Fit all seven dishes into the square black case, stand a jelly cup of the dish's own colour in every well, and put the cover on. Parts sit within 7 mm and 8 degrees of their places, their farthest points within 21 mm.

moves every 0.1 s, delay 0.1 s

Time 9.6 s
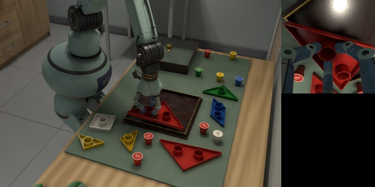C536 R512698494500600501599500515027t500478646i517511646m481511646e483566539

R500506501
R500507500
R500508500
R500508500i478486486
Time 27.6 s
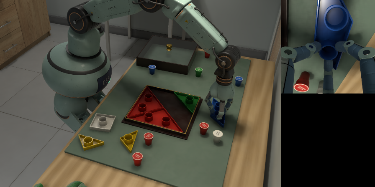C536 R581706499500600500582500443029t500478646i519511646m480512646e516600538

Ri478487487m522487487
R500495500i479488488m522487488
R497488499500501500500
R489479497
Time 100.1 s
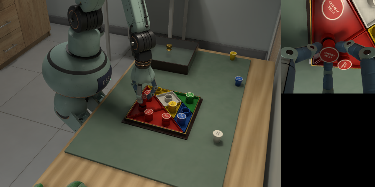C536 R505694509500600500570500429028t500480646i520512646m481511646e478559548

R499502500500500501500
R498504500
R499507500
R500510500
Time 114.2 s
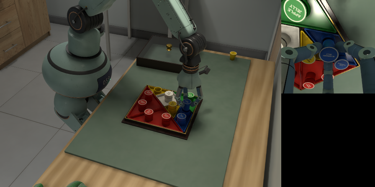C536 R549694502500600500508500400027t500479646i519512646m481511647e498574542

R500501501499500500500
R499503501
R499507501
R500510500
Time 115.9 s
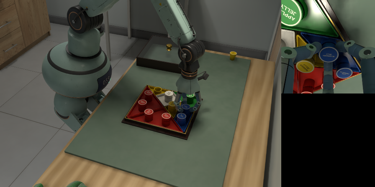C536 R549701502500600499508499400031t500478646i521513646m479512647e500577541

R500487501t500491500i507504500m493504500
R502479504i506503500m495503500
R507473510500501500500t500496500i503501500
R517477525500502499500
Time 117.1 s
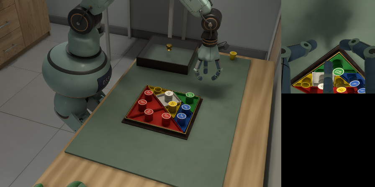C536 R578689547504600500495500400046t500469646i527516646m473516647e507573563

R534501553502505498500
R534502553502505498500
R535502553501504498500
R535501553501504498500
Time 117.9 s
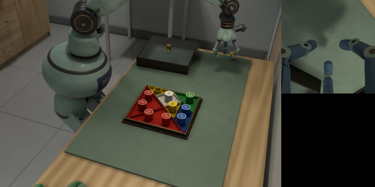C536 R607690593509600502481503402046t500469646i527516646m473516647e523591583

R533505552501505497500
R530510547502504497500
R526515540502503498500
R518517526501502499500
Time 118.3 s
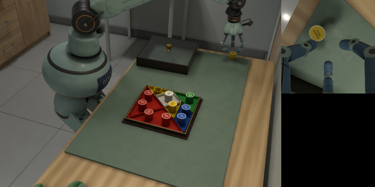C536 R621695615512599503475506403046t500469646i527516646m473516647e530609594

R509515513
R503508504
hold
hold
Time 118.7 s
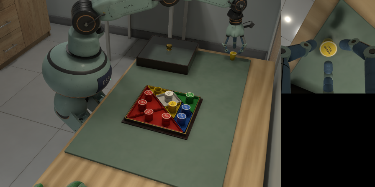C536 R622698617512599503475506403046t500469646i527516646m473516647e532616596

R501507500t500504500i496498500m504497500
R501513500500500499500
R500515500t500504500i496498500m504497500
R500511500t500504500i496498500m505497500
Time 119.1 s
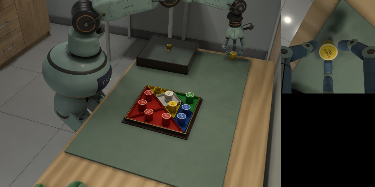C536 R622703617513599503475506403037t500473646i523514646m477513647e532618596

R500507500t500504500i496498500m505498500
Rt500504500i496498500m505498500
Rt500504500i496498500m505497500
Rt500502500i501500500m500499499
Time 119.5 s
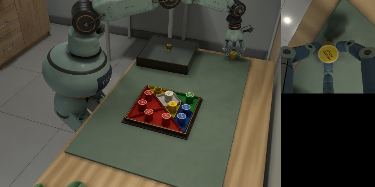C536 R622704617513599503475506403030t500477647i520512647m481512647e533619597

Rt500502499i496497498m505497497
Rt500505497i492495496m509495495
R500499500t500506497i491495496
R499494499500501500500
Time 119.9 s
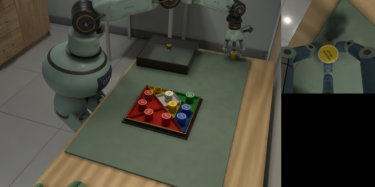C536 R622704617513599503475506403028t500478646i520511646m482511646e533618597

R495488496m508496497
R485483488500502500500
R473481478500504501500
R462483470500506501500
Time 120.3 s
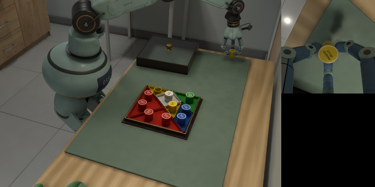C536 R614697610513599502470506405028t500478646i520511646m482511646e529604593

R455489465500507501500
R451493463500507502500
R451495462500507502500
R452496463500507502500
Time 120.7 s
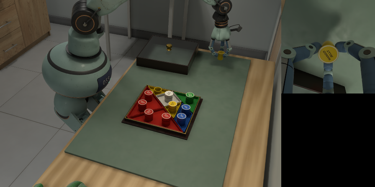C536 R594694594513599501460506409028t500478646i520511646m482511646e517583584

R451496462500507502500
R452496463500507502500
R452496463500507502500
R451496462500507502500
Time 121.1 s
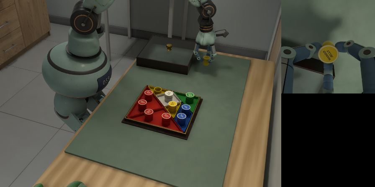C536 R575692579511599500451506413028t500478646i520511646m482511646e505569576

R452496463500507502500
R451496462500508502500
R451496462499508501500
R452496462499507501500
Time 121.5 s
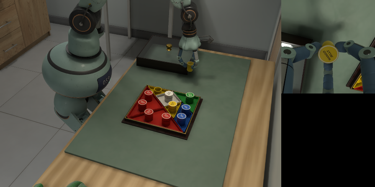C536 R554690563510599499442506419028t500478646i520511646m482511646e492560570

R452496462500507502500
R452497461500507502500
R453499463499507501500
R456504466499506501500
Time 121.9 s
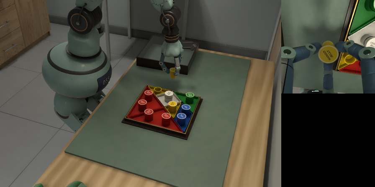C536 R531689545510600498432505427028t500478646i520511646m482511646e481555566

R462510471499506501500
R477514480
R489514490500502501500
R496509497
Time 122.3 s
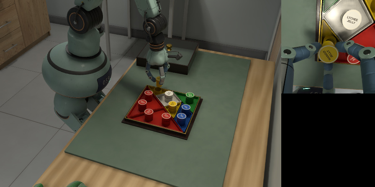C536 R522694538509600498429505430028t500478646i520511646m482511646e480555562

hold
R500500500
hold
hold
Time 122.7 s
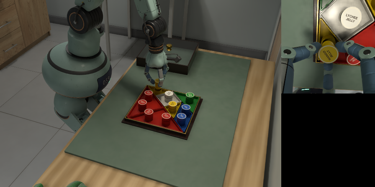C536 R522694538508600497429504430028t500478646i520511646m482511646e481556561

R499502501498500496500
R497504501497500493500
R497506501497500495500
R499509500
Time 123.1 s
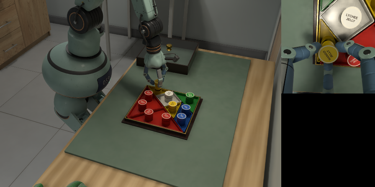C536 R521697538515599494429506430028t500478646i520511646m482511646e480555561

R501512500
R501512500
R500509500
R500505500
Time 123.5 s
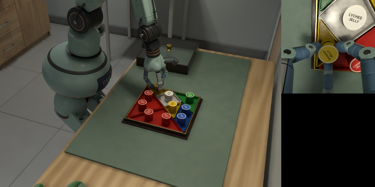C536 R521701538515599494429506430028t500478646i520511646m482511646e485558559

R500503500
hold
hold
hold
Rt500502500i496498499m503498499
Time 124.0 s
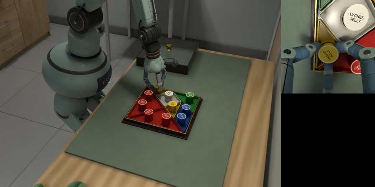C536 R521701538515599494429506430028t500478646i520511646m482511646e485558559

R500499500t500499500i499500500m501500500
Rt500498500i502501500m498501500
R500498500t500496500i504502500m496502500
R501494500t500493500i506504500m492504500
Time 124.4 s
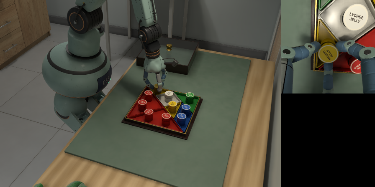C536 R521701538515599494429506430034t500475646i522513646m479512646e485558559

R500489500i506503500m493504500
R500480502i503502500
R501472505
R504472518500498501500
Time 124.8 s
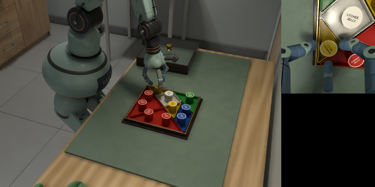C536 R522691540515599494429506430045t500470646i526515646m473516646e477554563

R507479534500495502500
R511486546501494503500
R513492554501493504500
R513496558501493504500
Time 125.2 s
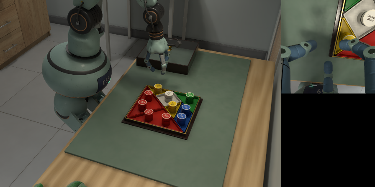C536 R526686560511599495436503423045t500470646i526515646m473516646e472550571

R513498557501493503500
R513499558502492503500
R513500559502492504500
R513500558502493504500
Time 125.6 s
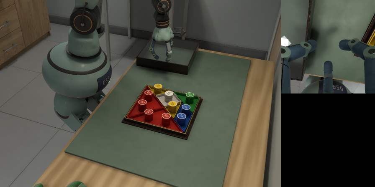C536 R531685585506600496445500416045t500470646i526515646m473516646e476552576

R513500558502493503500
R513500558503492503500
R513501557503492503500
R512504553502493503500
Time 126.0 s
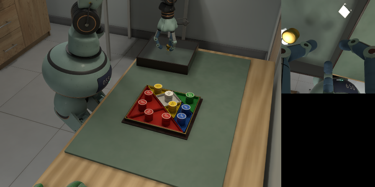C536 R536685609502600498455499411045t500469646i526515646m473516646e484555584

R510508545502494503500
R506511530
R503511515502499501500
R501507506
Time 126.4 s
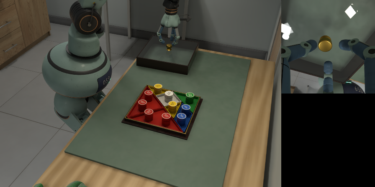C536 R538689620499600500459499409045t500469646i526515646m473516646e491559591

hold
hold
hold
R500506500t500504500i496498500m504498500
R500512500
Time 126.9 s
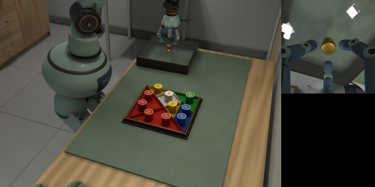C536 R538690620499600500459500409044t500470646i526515646m474515646e492560591

R500514500m504498500
R500513500t500504500i496498500m504498500
R499510500i496498500m504498500
R500506500t500504500i496498500m504497500
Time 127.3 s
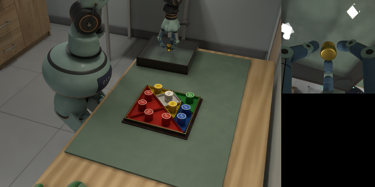C536 R538695620499600500459500409035t500475646i522513646m478513646e495562593

R500504500t500504500i496498500m504497500
Ri496498500m504497500
Rt500504500i496498500m504498500
Rt500504500i496497500m504498500
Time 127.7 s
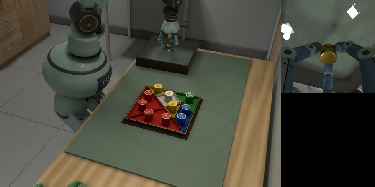C536 R538696620499600500459500409025t500479646i517510646m482510647e496563593

Rt500504501i496497500m504498500
Rt500503498i495496497m506497497
R500500500t500513493i483490489m518490489
R500495499t500522487i472484480m528484480
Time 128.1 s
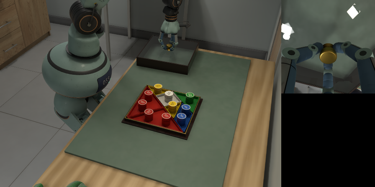C536 R538696620499600500459500409020t500481646i515509646m484509647e496563593

R500486495t500524486i471484478m529483478
R498478483t500522487
R497472469
R495474454
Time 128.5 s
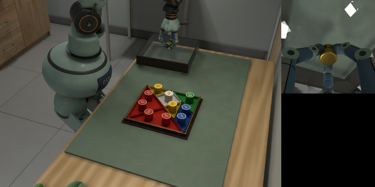C536 R538690615499600500459500409016t500484644i513508645m486508645e489558588

R494480445
R494487440
R494492440499501500500
R493494439
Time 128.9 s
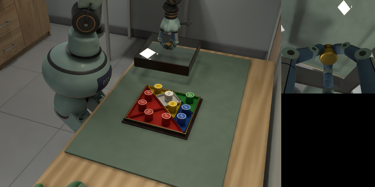C536 R535682588499600501458501409016t500484644i513508645m486508645e480553578

R493495438
R493496437
R494496437
R494496438499501500500
